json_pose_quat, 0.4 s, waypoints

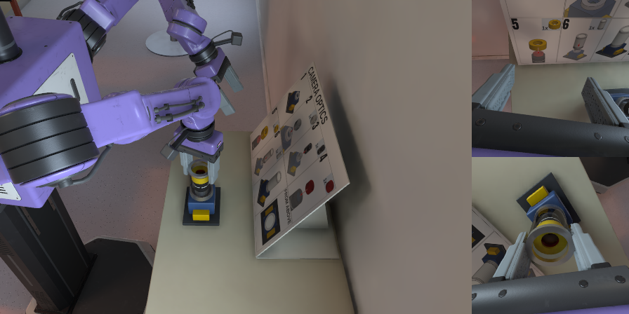R 414 6 128, 0 0 -100, -96 29 0, 56. L 459 216 195, 53 -4 -85, -8 -100 0, 94. Camera 554 -558 749, -8 71 -70, 99 13 3
{"right": {"position": [0.414, 0.006, 0.128], "rotation": [0.000, 0.596, -0.803, -0.002], "gripper": 0.056}, "left": {"position": [0.459, 0.216, 0.195], "rotation": [0.008, 0.960, -0.038, 0.277], "gripper": 0.094}}

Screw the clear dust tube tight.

{"right": {"position": [0.413, 0.007, 0.129], "rotation": [0.000, 0.790, -0.613, -0.001], "gripper": 0.071}}
